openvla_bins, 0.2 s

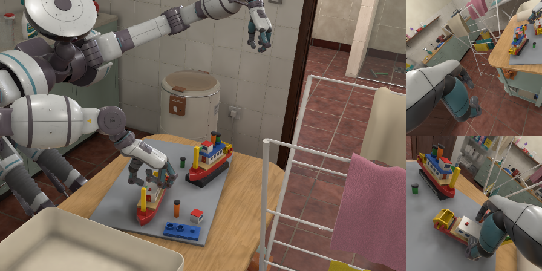R -155 157 1410, -4 88 47, 98 12 -14, 31, tips 24 22 135, 25 93 136, 9 54 83. L 221 -348 1905, -6 88 48, -49 -44 75, 13, tips 24 -35 133, 26 -81 135, 9 -54 93. Camera 891, 7 -88 -48

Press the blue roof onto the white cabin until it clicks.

136 108 107 128 128 128 66 128 129 128 128 128 128 128 128 131 128 128 128 128 128 128 27 128 128 128 128 128 128 128 128 128
